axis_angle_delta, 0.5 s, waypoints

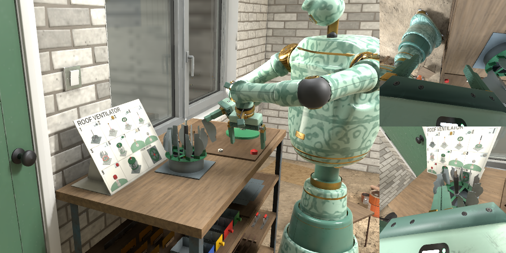R 475 -167 226, 90 -9 -42, -9 -100 0, 0. L 385 13 171, -20 -17 -96, 65 -76 0, 110. Base. Camera 1010 1202 621, -30 -91 -28, -95 32 0

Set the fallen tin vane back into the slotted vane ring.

right position: 0.5 0.1 -1.6; rotation: -0.11 -0.99 -0.03 22.9; gripper: 0.0
left position: 0.0 0.1 -0.1; rotation: 0.52 -0.42 -0.75 0.4
base: 0.0 0.0 0.0
